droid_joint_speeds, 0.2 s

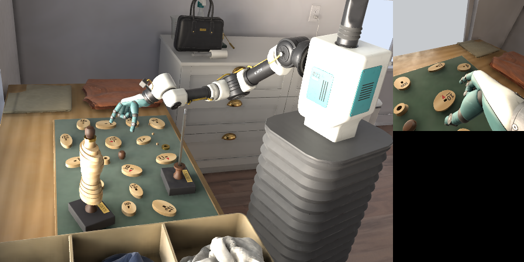R joints 1 48 98 17 -57 91, 501 -519 82, 47 22 -85, 41 -91 -1, 61, tips 15 -5 124, 15 98 125, 6 44 74, -10 40 66, -21 39 60. Torso joints 310. Base. Camera 1068 743 822, -52 -71 -47, -84 54 11

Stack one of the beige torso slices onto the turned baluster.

[0.50, -0.17, -0.71, -0.48, -0.38, 0.50, 0.36, 0.000, 0.000, 0.000, 0.000, 0.000, 0.000, 0.000, 0.000, 0.000, 0.000, 0.000, 0.000, 0.000, 0.000, 0.000, 0.000, 0.000, 0.000, 0.00]
